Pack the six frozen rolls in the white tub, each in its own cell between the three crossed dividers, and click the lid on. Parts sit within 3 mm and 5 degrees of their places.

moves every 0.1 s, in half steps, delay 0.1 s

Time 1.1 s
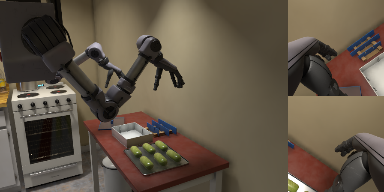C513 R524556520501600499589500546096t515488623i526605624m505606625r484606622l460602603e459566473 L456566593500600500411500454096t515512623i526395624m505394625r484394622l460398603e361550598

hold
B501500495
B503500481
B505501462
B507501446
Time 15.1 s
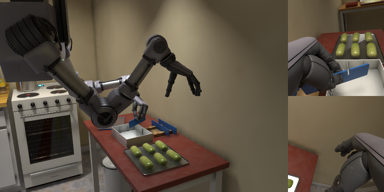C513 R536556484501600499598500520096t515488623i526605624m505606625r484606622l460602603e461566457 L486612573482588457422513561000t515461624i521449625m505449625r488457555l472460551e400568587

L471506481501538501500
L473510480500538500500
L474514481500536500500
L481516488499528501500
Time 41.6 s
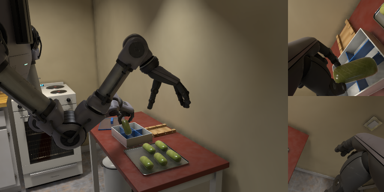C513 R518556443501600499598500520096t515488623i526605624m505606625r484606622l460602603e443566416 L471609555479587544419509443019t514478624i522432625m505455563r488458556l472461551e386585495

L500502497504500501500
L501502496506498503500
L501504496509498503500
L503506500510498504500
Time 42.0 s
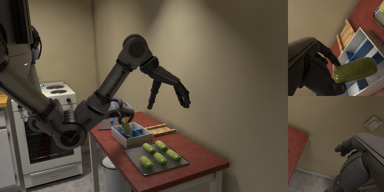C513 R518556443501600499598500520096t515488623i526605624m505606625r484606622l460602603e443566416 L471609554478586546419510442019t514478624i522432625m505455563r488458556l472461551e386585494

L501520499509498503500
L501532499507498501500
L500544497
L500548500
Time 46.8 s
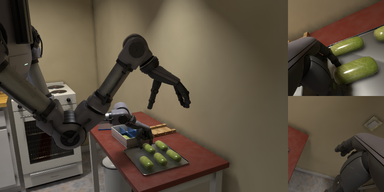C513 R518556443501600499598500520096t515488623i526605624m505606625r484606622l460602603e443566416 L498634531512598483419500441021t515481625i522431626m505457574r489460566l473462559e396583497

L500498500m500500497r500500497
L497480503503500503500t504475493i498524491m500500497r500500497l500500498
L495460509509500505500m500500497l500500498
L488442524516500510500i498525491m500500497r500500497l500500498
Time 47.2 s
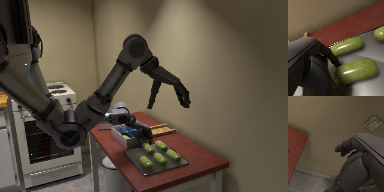C513 R518556443501600499598500520096t515488623i526605624m505606625r484606622l460602603e443566416 L498632532511598484419499441018t512478624i522432625m505457570r489460562l473462556e396583497

L480434539523500514500m500500497r500499497l500500498
L473434552529500516500
L470444557531500516500t506476494m500500497r500499497l500499498
L466450562533500518500
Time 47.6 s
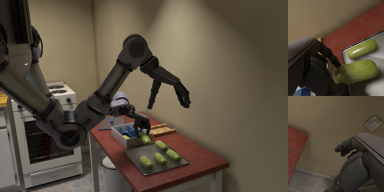C513 R518556443501600499598500520096t515488623i526605624m505606625r484606622l460602603e443566416 L494620539503600499419502441019t513478624i522432626m505457566r488459558l473462554e397583498

L465456563531500516500
L465464566529500516500m500499498r500499499l500499498
L463474564527500515500
L470490554521498512500
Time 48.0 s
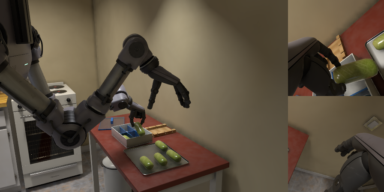C513 R518556443501600499598500520096t515488623i526605624m505606625r484606622l460602603e443566416 L486611553492597521419506442019t514479624i522433626m505456564r488458556l473461552e396583503

L480504536514498508500
L492508517
hold
L500500500
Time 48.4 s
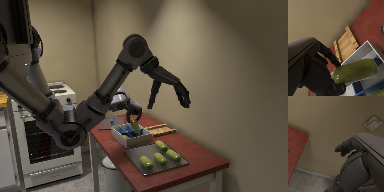C513 R518556443501600499598500520096t515488623i526605624m505606625r484606622l460602603e443566416 L481610562485594532419507442019t514479624i522433626m505456563r488458556l472460551e394583507

hold
L500502500
L500512500503498500500t506475493m500499500r500499500l500499500
L500524500506498500500
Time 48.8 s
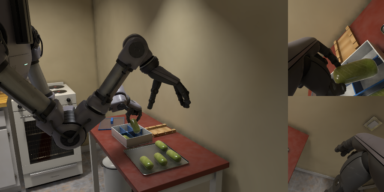C513 R518556443501600499598500520096t515488623i526605624m505606625r484606622l460602603e443566416 L482610562485594532419507442019t514479624i522433626m505456563r488458556l472460551e394583507

L500542497
L500554497
L499556499
L500544500
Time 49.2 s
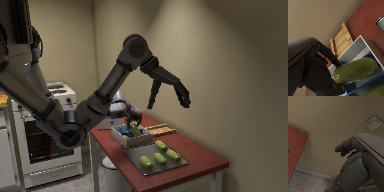C513 R518556443501600499598500520096t515488623i526605624m505606625r484606622l460602603e443566416 L481620562485593534420508441020t515479624i522433626m505455563r488457556l472460551e393583505

L500526500
hold
hold
hold
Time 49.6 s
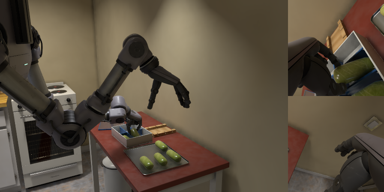C513 R518556443501600499598500520096t515488623i526605624m505606625r484606622l460602603e443566416 L481624562485593534420509441020t515479624i522433626m505455563r488457556l472460551e392583504

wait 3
L501500501
hold
L501498501
hold
hold
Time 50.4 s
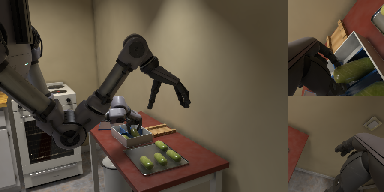C513 R518556443501600499598500520096t515488623i526605624m505606625r484606622l460602603e443566416 L482624562485593534420509441020t515479624i522433626m505455563r488457556l472460551e393583505

Lt502487498i499513497
L499498501t500501500i500501500
Li500499500
hold
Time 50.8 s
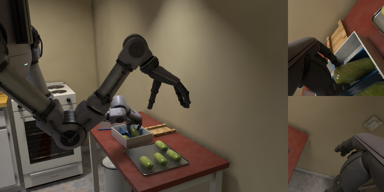C513 R518556443501600499598500520096t515488623i526605624m505606625r484606622l460602603e443566416 L481624562485593534420509441022t515481625i522432626m505455563r488457556l472460551e392583505

L500502500t501500500i500499500
L501498499t500501500
L506480494496500499500t500505500i500495500m500500501
L515460490489500495500t500507499i501490499m500501505r500502504l500502504
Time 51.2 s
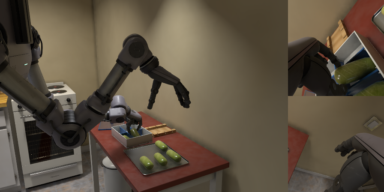C513 R518556443501600499598500520096t515488623i526605624m505606625r484606622l460602603e443566416 L481624562485593534420509441024t515482624i523430626m505455563r488457556l472460551e392583505

L538458478479502491500t500509500i501488500m500501506r500501505l500501504
L559470465471504487500t500505500i501492500m500500506r500501505l500501504
L571486455464504482500t500502500m500500506r500501505l500501505
L570500456463504481500m500501505r500501505
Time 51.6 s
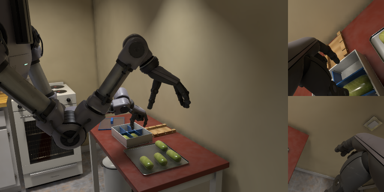C513 R518556443501600499598500520096t515488623i526605624m505606625r484606622l460602603e443567416 L491617556493598519419505442038t515490624i524418626m505456569r488458561l473461555e397582505

L564510459464504482500m500501504r500501504l500501504
L564516459464504482500
L564524459464504482500r500501501
L563530463467504482500
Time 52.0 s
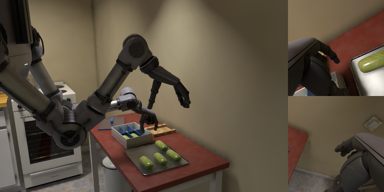C513 R518556443501600499598500520096t515488623i526605624m505606625r484606622l460602603e443567416 L505619546505600493418500443037t515490624i524418626m505457574r489459565l473462560e405580506

L550536471473504485500
L532534481481502491500
L514524491491500495500
L503510497497500497500
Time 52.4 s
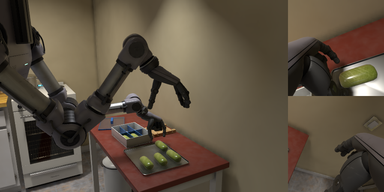C513 R518556443501600499598500520096t515488623i526605624m505606625r484606622l460602603e443567416 L514626540513596476416497445037t515490624i524418626m505457574r489460566l473462560e411577508

hold
hold
L500510500499500499500t500498501i500501500
L500522500497500497500t500495501i500505500
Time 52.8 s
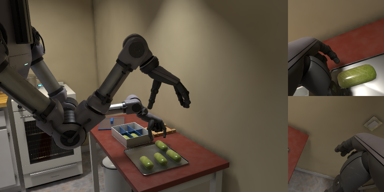C513 R518556443501600499598500520096t515488623i526605624m505606625r484606622l460602603e443566416 L514626539514596475416498445037t515490624i524418626m505457574r489460566l473462560e411577508

L499530501
L499530501497500500500t500497500i500505500
L500524500t500498500i500505500
L500518500t500498500i500506500
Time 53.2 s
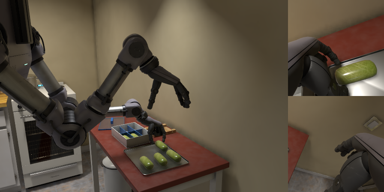C513 R518556443501600499598500520096t515488623i526605624m505606625r484606622l460602603e443566416 L514632539514595473416497445030t515485625i523423626m505457574r489460566l473462560e411577508

Lt500497500i500506500
Lt500496500i500506500
Lt500495500i500506500
Lt500495500i500506500
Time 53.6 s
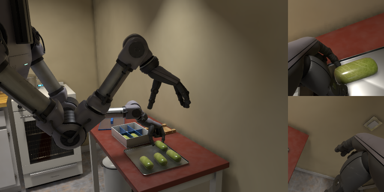C513 R518556443501600499598500520096t515488623i526605624m505606625r484606622l460602603e443566416 L514634539515595473416497445023t515482625i523430626m505457574r489460566l473462560e412577508

Lt500498499i500503499
Lt501489498i499511497m500500499r500500499l500500499
Lt502480495i499519493m500500497r500500497l500500497
Lt502474493i498524491
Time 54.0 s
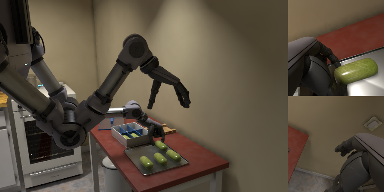C513 R518556443501600499598500520096t515488623i526605624m505606625r484606622l460602603e443566416 L514634539515595473416497445021t515481625i522432626m505456573r489460565l473462559e412577508

L501496501m500500497r500500497
L499478504504500501500t504475493i498524491m500500497r500500497l500500498
L493456510510500504500m500500497l500500498
L481438523520498511500m500500497r500500497l500500498
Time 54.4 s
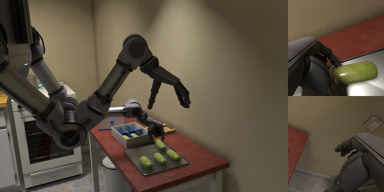C513 R518556443501600499598500520096t515488623i526605624m505606625r484606622l460602603e443567416 L514631540514596475416498445019t512479624i522433625m505456569r489460561l473462556e412577508

L470432537529496516500t506476494m500500497r500499497l500500498
L464434549533496518500
L462442552536496518500t506475494m500500497r500499498l500499498
L459448555537496519500
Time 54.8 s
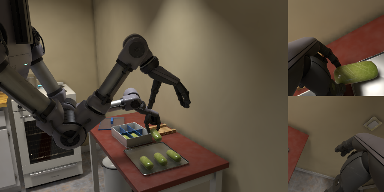C513 R518556443501600499598500520096t515488623i526605624m505606625r484606622l460602603e443566416 L507618549505600495418501443019t513479624i522433625m505456566r488459558l473462554e410578508

L459454555536496520500m500499497r500499498l500499498
L456462560534498519500
L455468562531498516500
L462488549523498514500t506475493r500499499l500499499
